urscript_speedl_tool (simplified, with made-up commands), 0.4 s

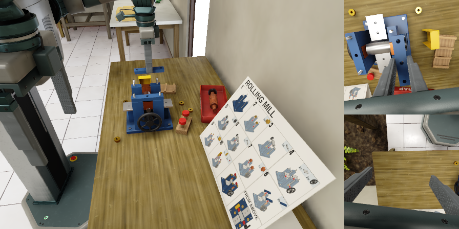R -220 286 315, 0 100 0, 2 0 100, 128. L -92 406 814, 0 100 1, -15 -1 99, 24. Base. Camera 1424, 0 62 79, 100 0 0

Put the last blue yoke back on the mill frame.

right: speedl(in_tool([-0.001, 0.001, 0.000, 0.00, 0.00, 0.00]), a=5)
right: rq_move(0)
left: speedl(in_tool([0.009, -0.008, 0.042, 0.00, 0.00, 0.00]), a=5)
left: rq_move(227)
set_base([0.000, 0.000, 0.000])
